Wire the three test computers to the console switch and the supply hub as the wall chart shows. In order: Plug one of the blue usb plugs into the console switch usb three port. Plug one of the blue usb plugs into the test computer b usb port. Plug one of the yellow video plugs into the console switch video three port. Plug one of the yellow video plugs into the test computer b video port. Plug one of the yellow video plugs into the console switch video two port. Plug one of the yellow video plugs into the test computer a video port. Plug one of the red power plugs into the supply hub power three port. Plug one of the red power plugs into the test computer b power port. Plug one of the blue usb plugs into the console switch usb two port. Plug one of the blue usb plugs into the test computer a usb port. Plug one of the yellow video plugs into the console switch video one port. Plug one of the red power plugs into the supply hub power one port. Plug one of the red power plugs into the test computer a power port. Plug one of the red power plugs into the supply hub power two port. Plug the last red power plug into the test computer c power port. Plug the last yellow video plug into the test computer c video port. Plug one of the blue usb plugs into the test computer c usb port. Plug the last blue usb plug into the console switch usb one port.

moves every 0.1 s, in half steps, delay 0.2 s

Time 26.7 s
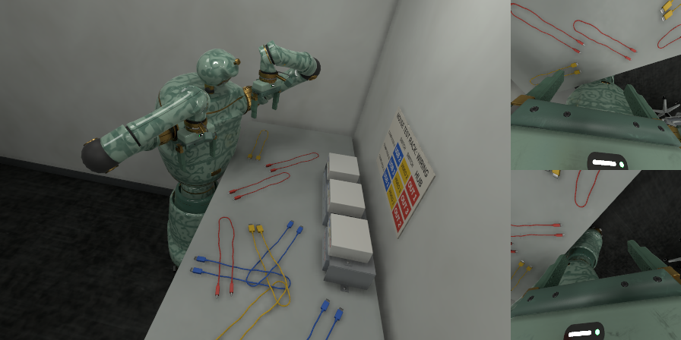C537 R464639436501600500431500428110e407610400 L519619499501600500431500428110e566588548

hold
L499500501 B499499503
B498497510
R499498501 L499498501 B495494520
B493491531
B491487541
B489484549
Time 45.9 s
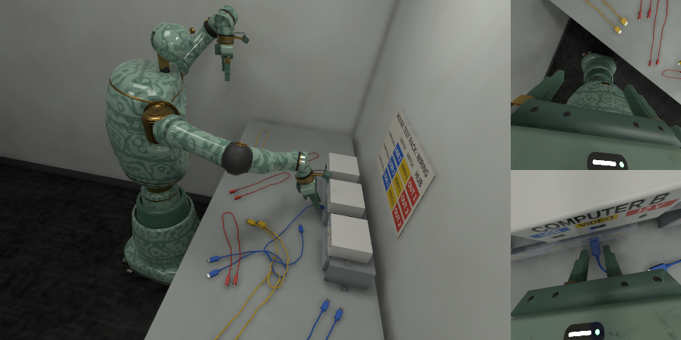C537 R575686443550586489483497402028e494612408 L476602550501600501518501402110e456568615

R466472461500428500500e433496429
R473486457500424500500
R476492457499422501500
R476496454499422501500
R476502454500422500500
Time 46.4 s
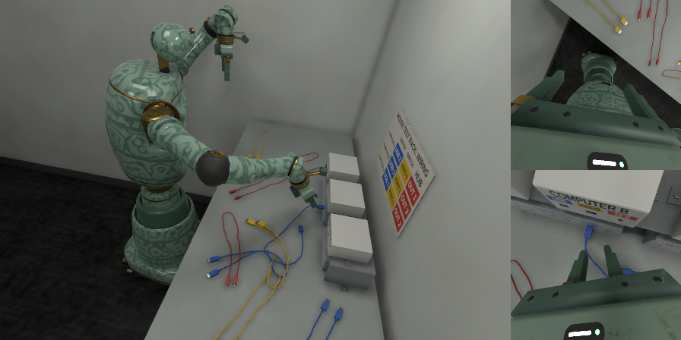C537 R566680434545587519543498410031e479612392 L476602550501600501518501402110e456569615

R473508454500422500500
R470514451500422500500
R470522451500426500500
R476532463500444500500
R485538478500466500500
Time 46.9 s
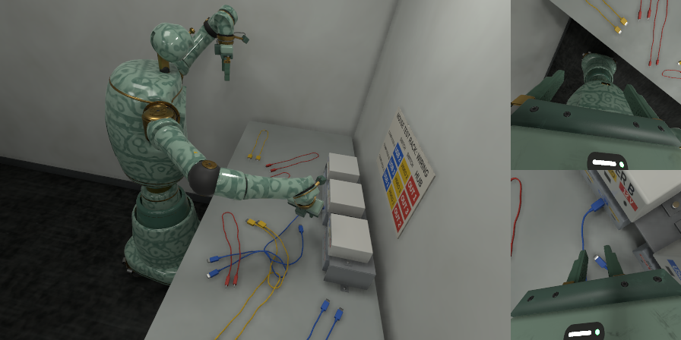C537 R559683421519588544591500459031e478618391 L476602550501600501518501402110e456569615

R492526488499484501500
R496510496
hold
hold
R500518500
R501536499499502499500e506508506
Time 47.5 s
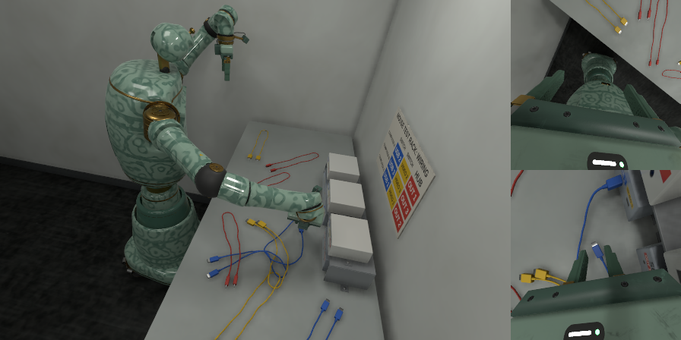C537 R556688418511588546597501475031e480621393 L476602550501600501518501402110e456569615

R500538500e506510506
R500528500e506510506
R499520499e504508504
R499512499
R500506500
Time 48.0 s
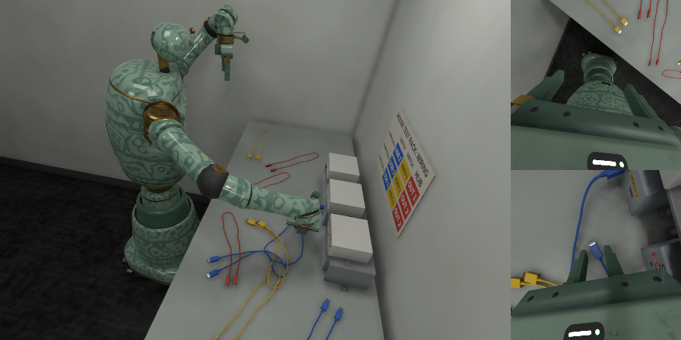C537 R557696418512588546597500474031e482623395 L476602550501600501518501402110e456569615

hold
hold
R500498500500500500469
hold
hold
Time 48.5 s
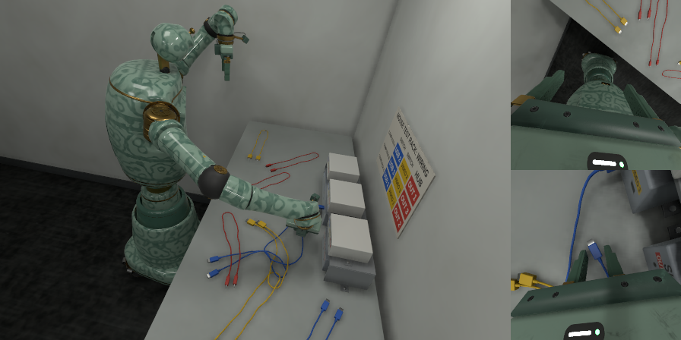C537 R557697418512588546597500474031e482624395 L476602550501600501518501402110e456569615

hold
hold
hold
hold
R493470504501502499500
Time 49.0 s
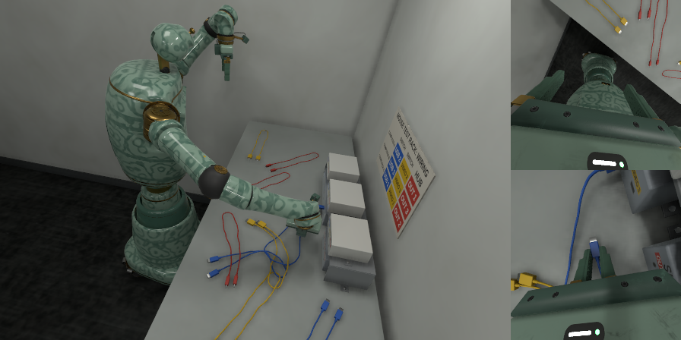C537 R557697418512588546597500474015e482624395 L476602550501600501518501402110e456569615

R487444510500506500500
R468434525500520500500
R449440542500536500500
R436454555501548499500
R432468559503554500500
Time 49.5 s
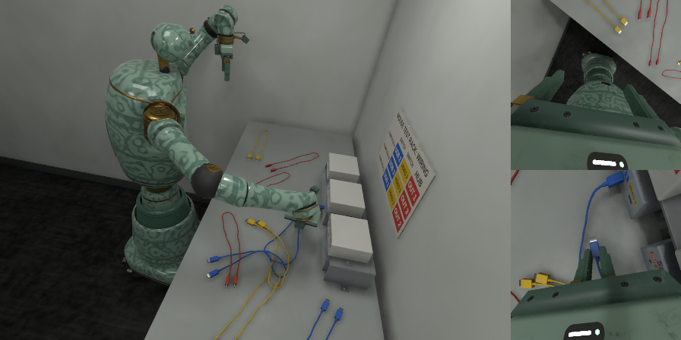C537 R553687422518588544593500464015e472618386 L476602550501600501518501402110e456569615

R437476562503558500500
R447476564503560500500
R471474566500562500500
R502470567500564500500
R539470556501566499500e578482539
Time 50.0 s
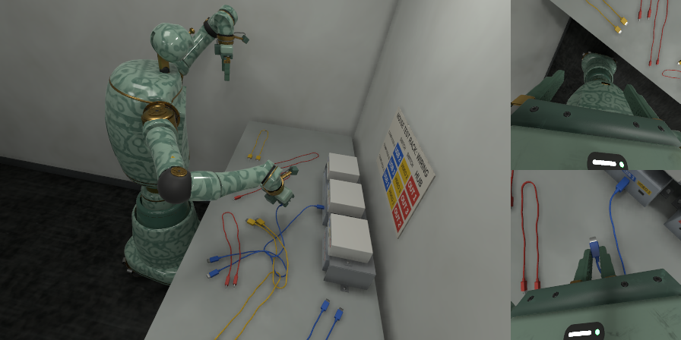C537 R538679437539588529563497422015e460616381 L476602550501600501518501402110e456569615

R568474543501566499500e595476554
R583476532500564497500
R588480526499560499500
R596484520499556499500
R596492514500548497500
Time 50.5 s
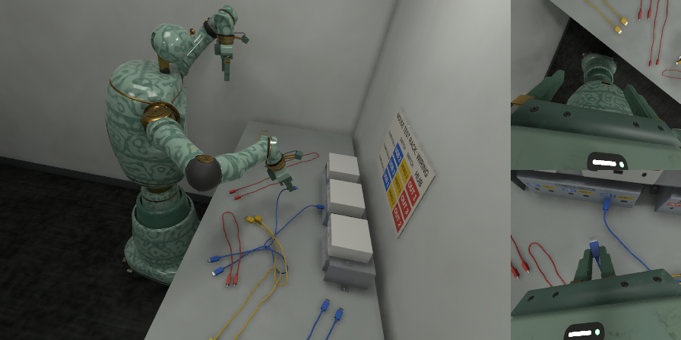C537 R553672449551586501509495401015e483610395 L476602550501600501518501402110e456569615

R582502505501532499500
R561508497501516499500
R533506494
R510502496500502500500
hold
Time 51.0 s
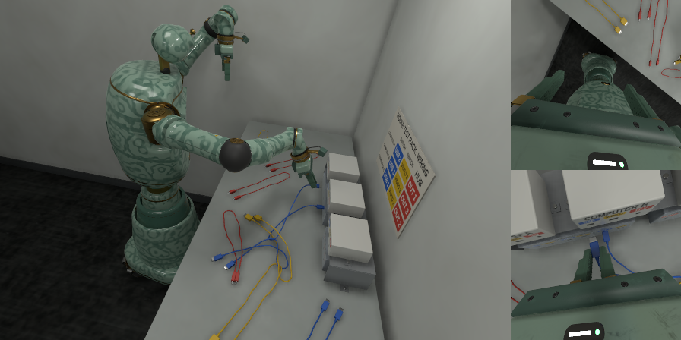C537 R573672451550585485479495402015e496610410 L476602550501600501518501402110e456569615

hold
hold
R509500497
R516500496501500501500
R517500498
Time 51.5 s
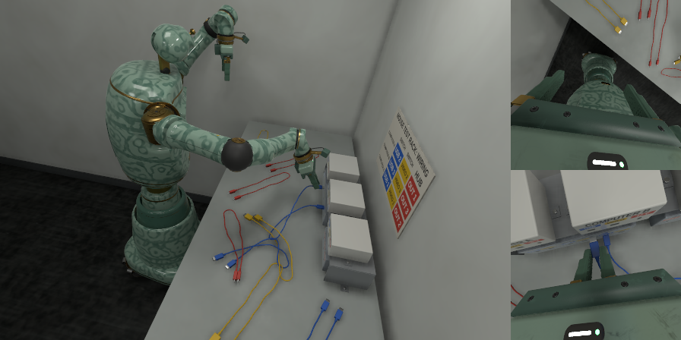C537 R574672451549586485479495402015e496610410 L476602550501600501518501402110e456569615

R514500498
R513500496501500499500
R513498496
R513498496
hold
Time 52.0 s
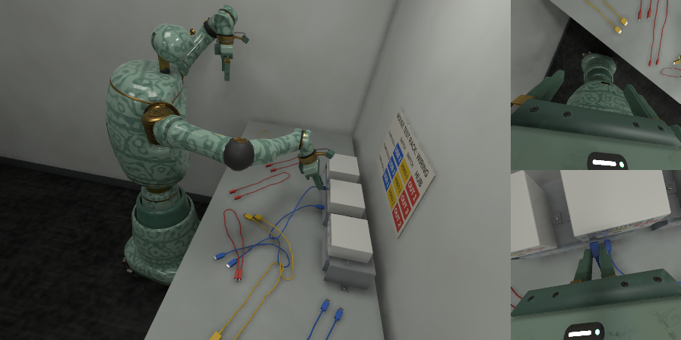C537 R578672450549586486479496402015e497611412 L475602550501600501518501402110e456569615

hold
R507500499
R509500497
R518500496
R527500494
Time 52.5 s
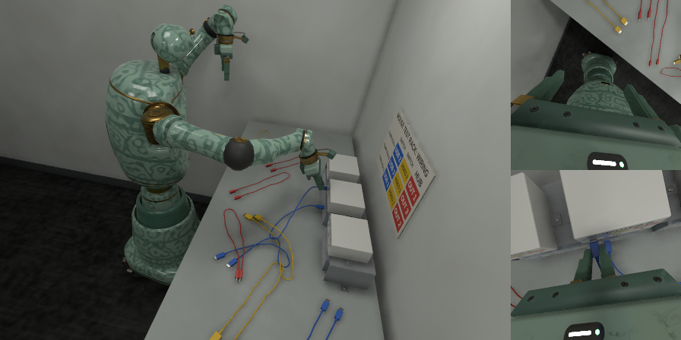C537 R578672450548586486479496402015e497611412 L475602550501600501518501402110e456569615

R526500495
hold
L507500499499500501500
hold
hold
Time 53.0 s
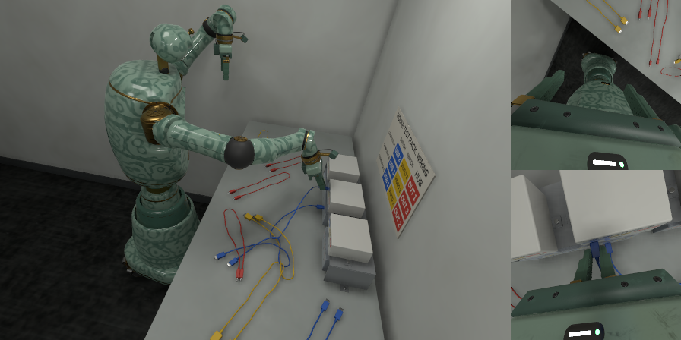C537 R580672450547587486479496402015e498611414 L475602550501600501518501402110e456569615

L504502499
hold
R516500496
R504500499
R494500500
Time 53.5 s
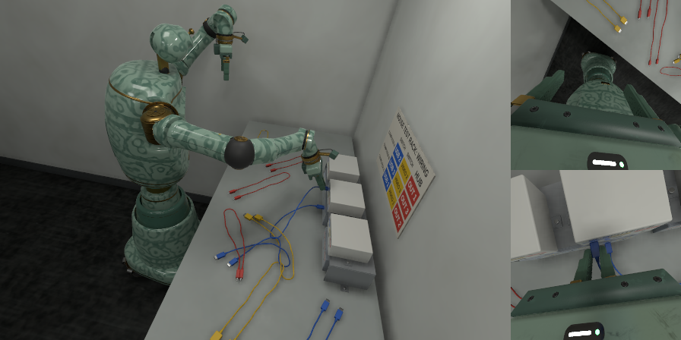C537 R580672450547587486479496402015e498611414 L475602550501600500518500402110e456569615

Re496492496
hold
hold
L499500501
R496498501499500501513
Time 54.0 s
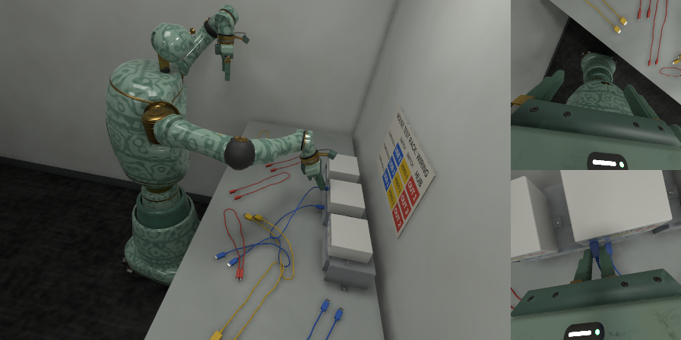C537 R580672450549586486479496402015e497610413 L476602550500600500518500402110e456569615

hold
hold
hold
hold
hold
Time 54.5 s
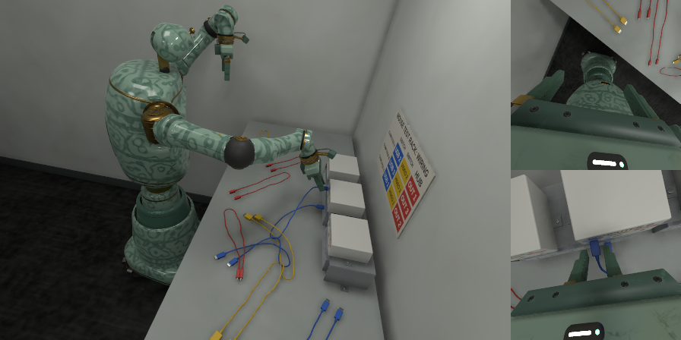C537 R579672450549586485479495402028e497610413 L476602550500600500518500402110e456569615

hold
R477480499500496500500
R456464500500488500500
R439468494503464500500
R434486488501438501507
R435500484500424500500
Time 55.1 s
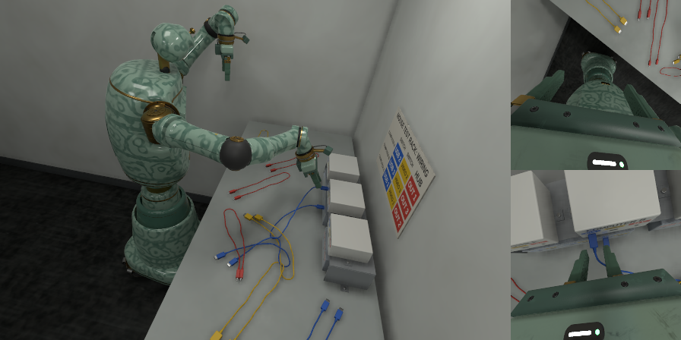C537 R571667450550586492491496401028e492609405 L476602550500600500518500402110e456569615

R441508484500420500500
R445512486501420501500
R451514486501420501500
R452516485500420500500
R452516485500420500500
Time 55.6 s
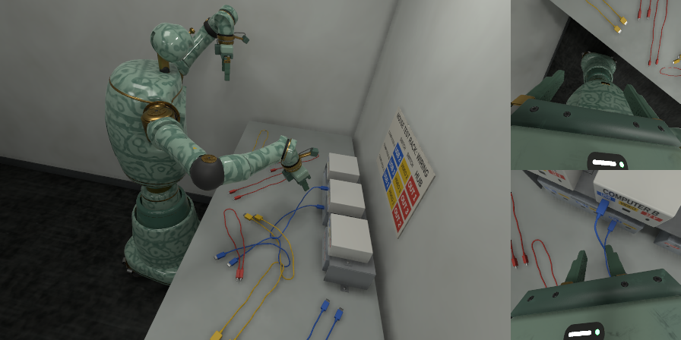C537 R556670446541588526558497418035e476614389 L476602550500600500518500402110e456569615

R452516485501420501500
R451516483501420501500e493506496
R450516482501418501500e501502501
R448516480499418501500
R448518480499420501500
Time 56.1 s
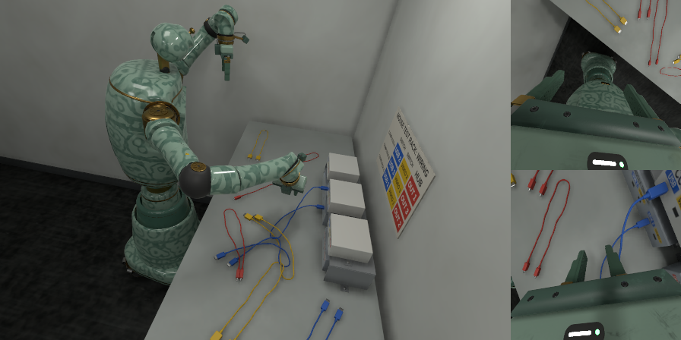C537 R543674442511588547598499478035e472616387 L476602550500600500518500402110e456569615

R447520479500420503500
R444522476500420503500
R443524472499420501500
R440528469499420501500
R440532469499424501500e508504506
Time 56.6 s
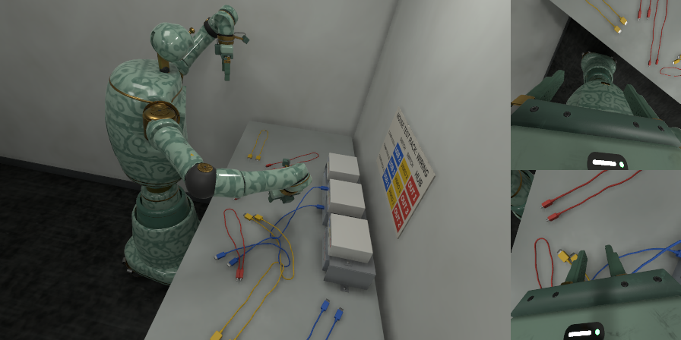C537 R529680436475587542587501549035e475619389 L476602550500600500518500402110e456569615

R453538473499442501500
R468538481500464500500
R482526490500482500500
hold
hold
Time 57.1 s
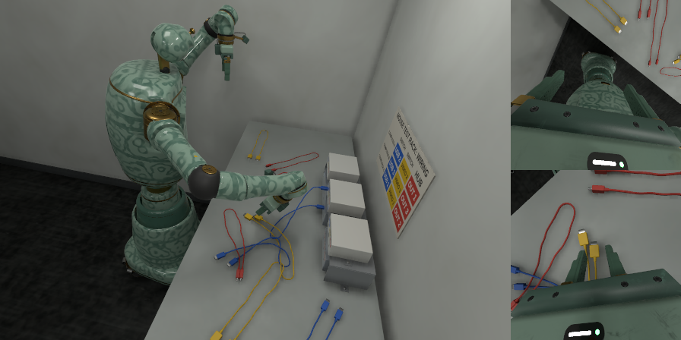C537 R519688430459587528557501582035e476620390 L476602550500600500518500402110e456569615

hold
R488498514499508501479
R475500526499516501500
R468510533500520500500
R472524532500518500500
R482534519
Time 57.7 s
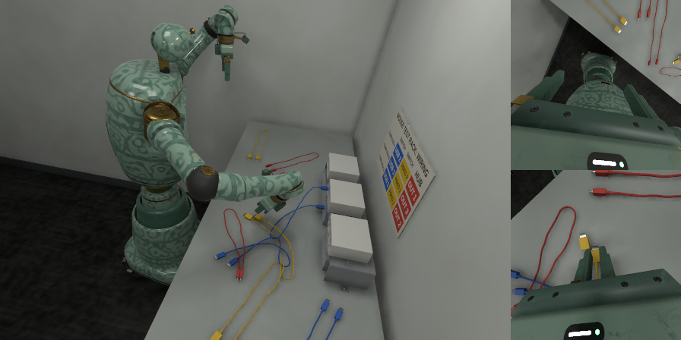C537 R515689433460587529562502578014e473621388 L476602550500600500518500402110e456569615

R494536508500504500500
R499526501
R500516500
R500506500
R500502500500500500513
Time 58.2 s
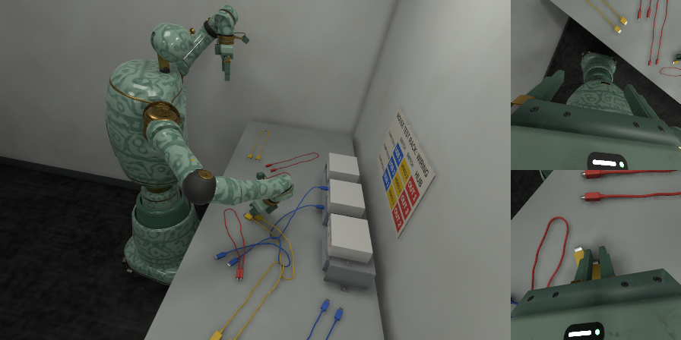C537 R512696437462587532567502574014e473623388 L476602550500600500518500402110e456569615

hold
hold
hold
R497498500
R493498496
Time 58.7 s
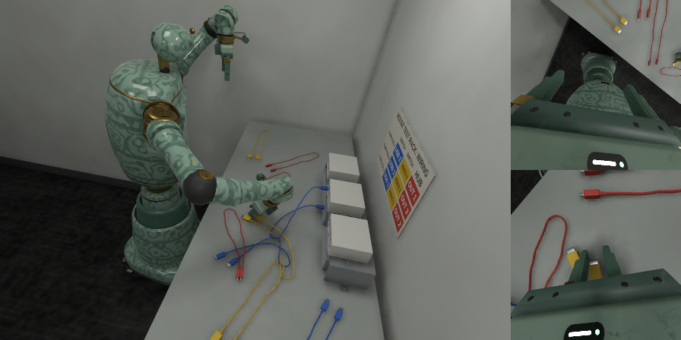C537 R512697437462587532567502574027e473623388 L476602550500600500518500402110e456569615

R493498490
R502500484
R515500481
R520500481
R523498481
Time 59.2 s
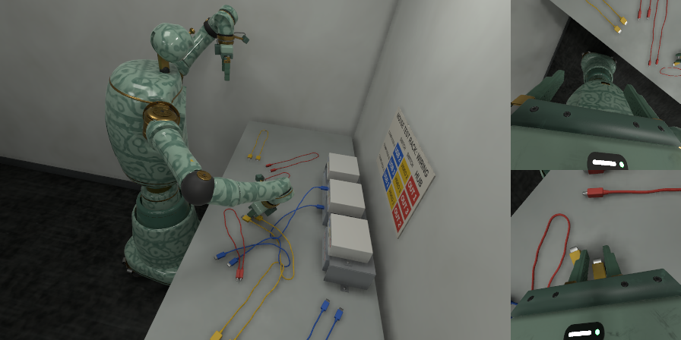C537 R512697434462587532567502574027e473623388 L476602550500600500518500402110e456569615

R522498479
R520498481
R512500489
hold
hold
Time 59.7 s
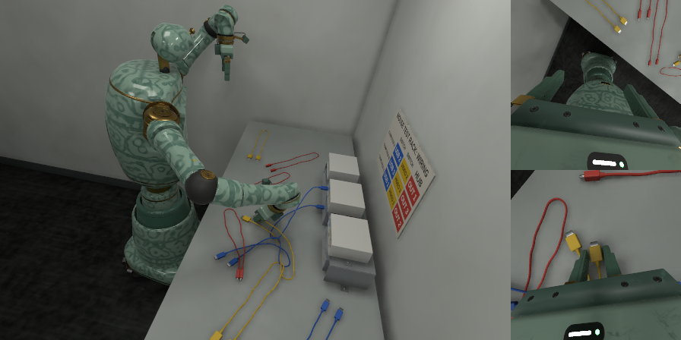C537 R518697429462587532567502574027e475624389 L476602550500600500518500402110e456569615

hold
R499484499
R499470499
R499458501
R499458501
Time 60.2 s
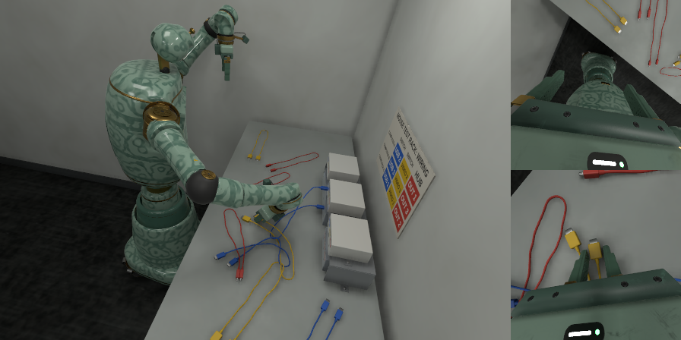C537 R518695429462587532567502574027e474623389 L476602550500600500518500402110e456569615

R500472500
R500488500
hold
hold
R490490510500510500508
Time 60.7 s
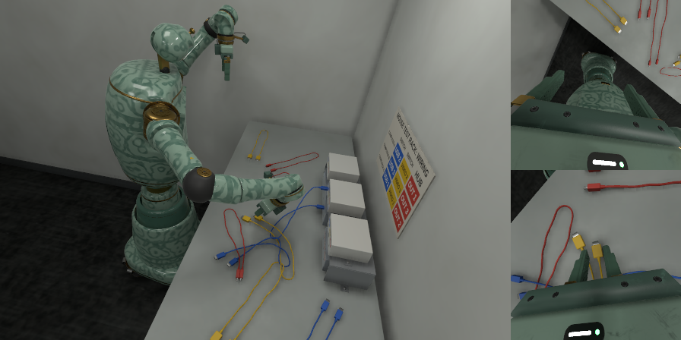C537 R518688429462587532567502574027e473621388 L476602550500600500518500402110e456569615

R482480519500522500500
R487482521501546499500
R497490514501568499500
R504496507500580500500
R508496506500582500500
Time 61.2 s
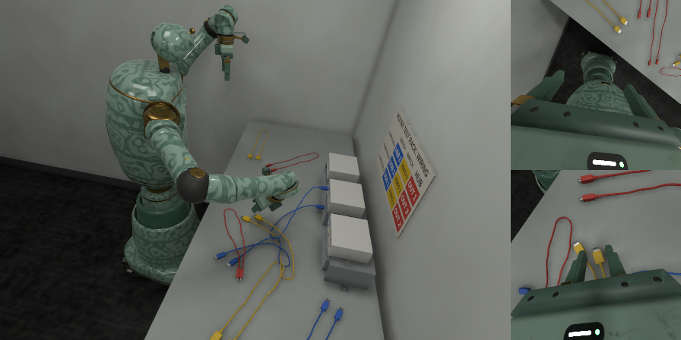C537 R516686433472587540583502556035e465619383 L476602550500600500518500402110e456569615

R508494506501582499500
R506494503501582499500
R506496500501580499500
R506496500501580499500
R506498500501580499500
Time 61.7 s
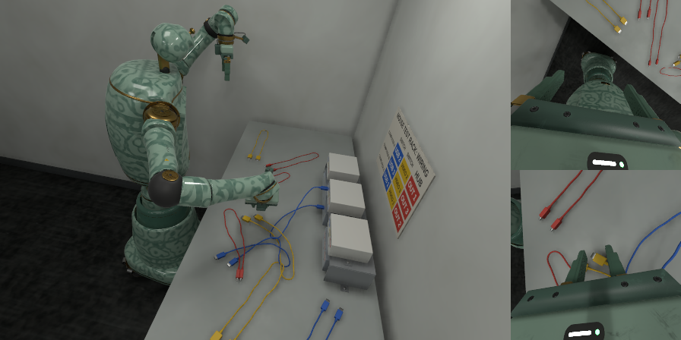C537 R518685434507588547599500484035e450617377 L476602550500600500518500402110e456569615

R504496499501580499500
R503498497501580501500
R503498497501580501500
R502500496500582500500
R500500494500582500500
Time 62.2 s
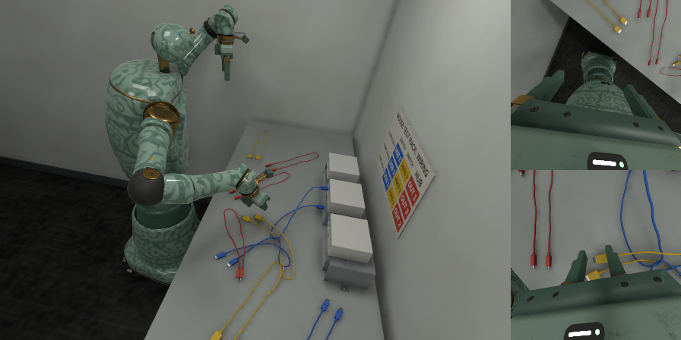C537 R519685434538588529562499422035e444615376 L476602550500600500518500402110e456569615

R499502493500582500500
R500502492500582500500
R497502491500584500500e566518517
R495504491500584500500e574514526
R495504491499584499500
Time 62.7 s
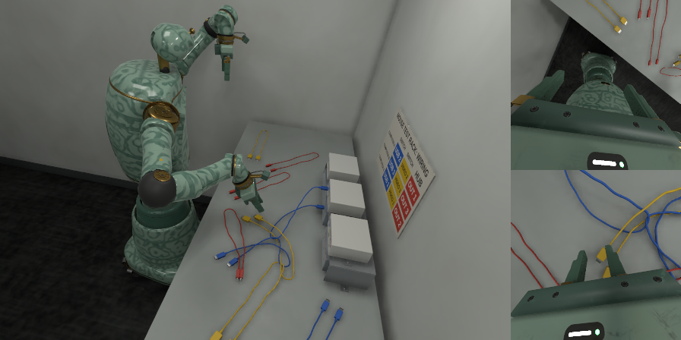C537 R520685432549587499501498400035e451617377 L476602550500600500518500402110e456569615

R492508491499580501500
R494514494499562501500
R494516497499542501500
R494512497499522501500
hold
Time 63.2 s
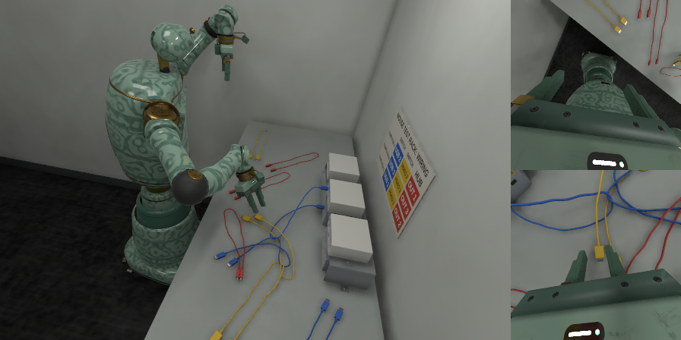C537 R519686430538586465434499425035e470621386 L476602550500600500518500402110e456569615

hold
hold
R504496502500480500500
R508494500500458500500
R508492500500438500500
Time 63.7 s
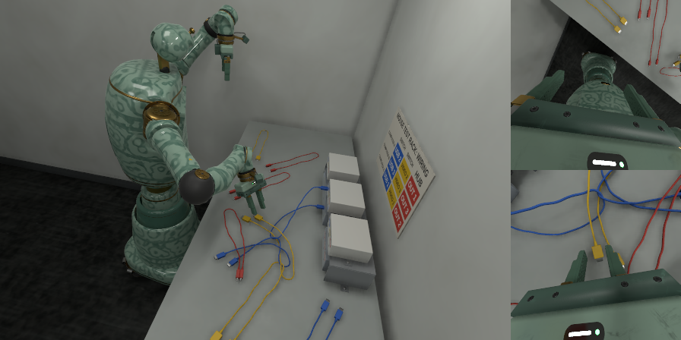C537 R519687430537586464433498425035e470622386 L476602550500600500518500402110e456569615

R510492502500426500500
R508492503501422499500
R507494504501420499500
R506492506501420499500
R504492504501420499500
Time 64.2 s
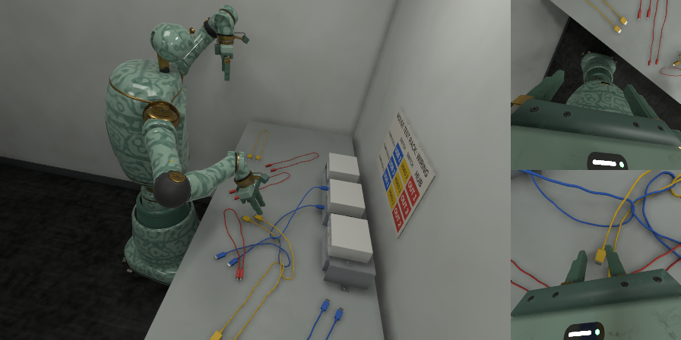C537 R521686431549587489484497401035e457619379 L476602550500600500518500402110e456569615

R503494503501420499500
R503494503501422499500
R503494503500422500500
R500494503500422500500
R499496501500422500500
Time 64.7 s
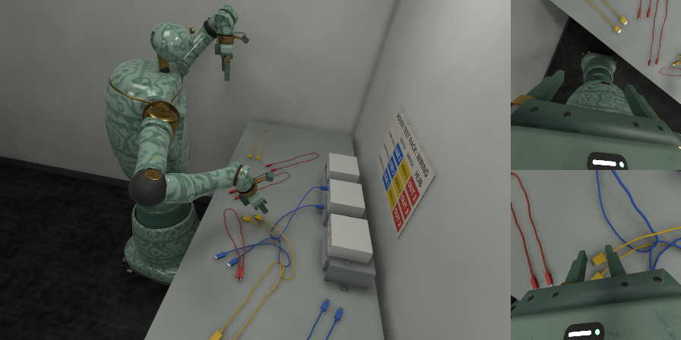C537 R521686432540588527559499419035e444615376 L476602550500600500518500402110e456569615

R496496501500422500500
R494498500500420500500
R494498500500420500500
R496498498500422500500
R494498497500422500500e558508517
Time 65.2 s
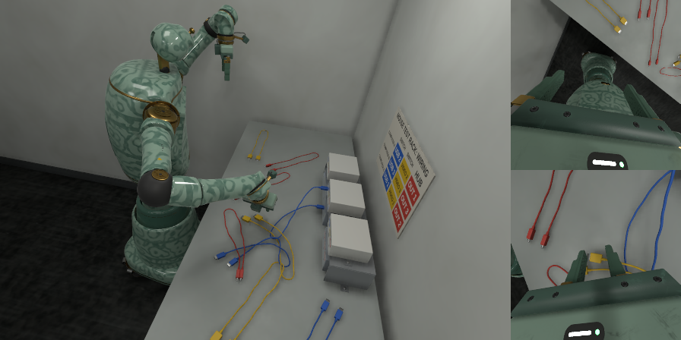C537 R520685432510588547598501478035e451617378 L476602550501600500518500402110e456569615

R494500494500422500500
R495500491500422500500
R492506491499422501500
R495510491500424500500
R496516493500440500500
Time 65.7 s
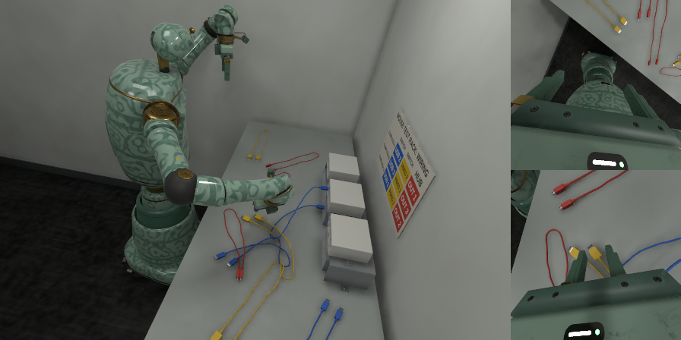C537 R519685430475587543588502548035e466619383 L476602550501600500518500402110e456569615

R497520494499462501500
R497514497497482500500
hold
hold
R500500500500500500500
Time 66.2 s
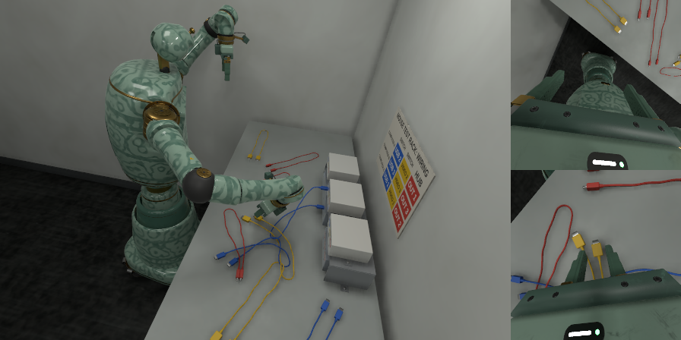C537 R518688429463587532568502573035e473621388 L476602550500600500518500402110e456569615

hold
hold
R498516504500494500496e513500507
R501534507500488500500
R503536506500490500500
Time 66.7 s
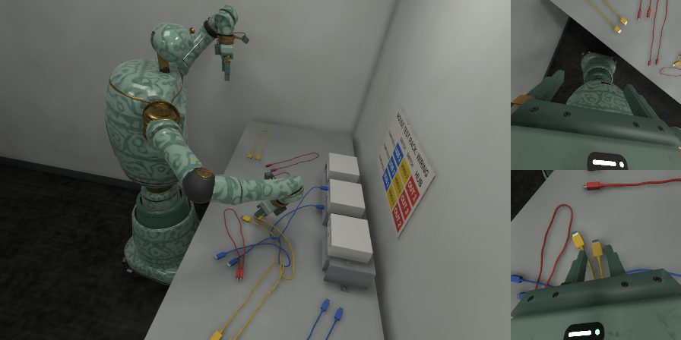C537 R519689429462587532568502573035e473621388 L476602550500600500518500402110e456569615

R500530503
R497520500
R500512500
hold
hold
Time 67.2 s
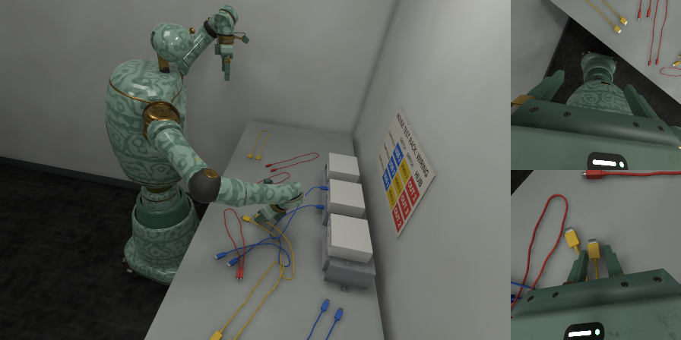C537 R519697430460587530564502577031e477624390 L476602550500600500518500402110e456569615

hold
R497498500500500500469
hold
hold
R500500500
hold
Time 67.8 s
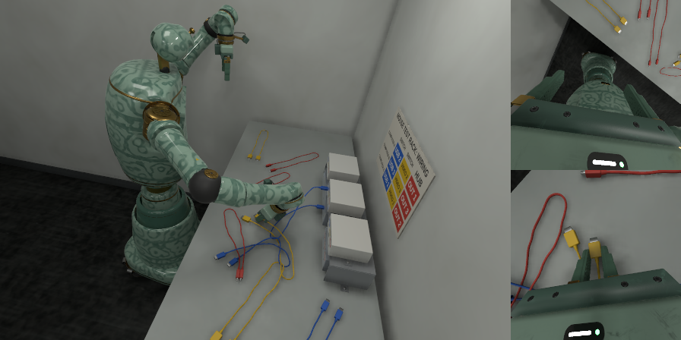C537 R519697430460587530564502577020e476624390 L476602550500600500518500402110e456569615

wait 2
R500500500500500497510
R500500500500500497507
R500500500500500500500
hold
R497498503
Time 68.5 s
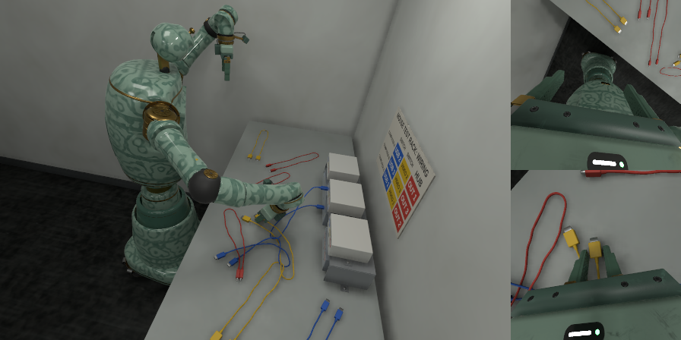C537 R519697430461587530564502577027e476624390 L476602550500600500518500402110e456569615

R494498506
R493498507500502500473
hold
R497500503
hold
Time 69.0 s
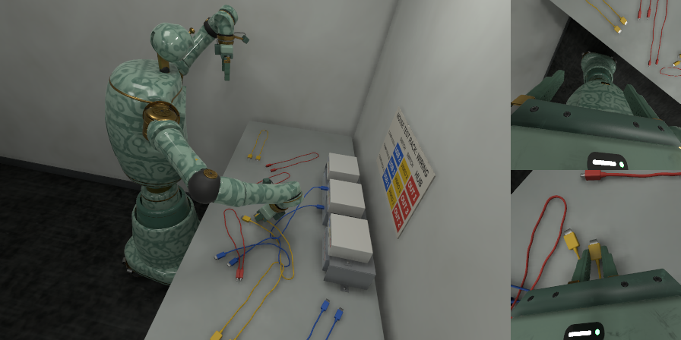C537 R518697431461587531564502577020e476624390 L476602550500600500518500402110e456569615

hold
hold
R500470500500502500500
R506438503500510500500
R517418506501534501500
R529416511503556503500
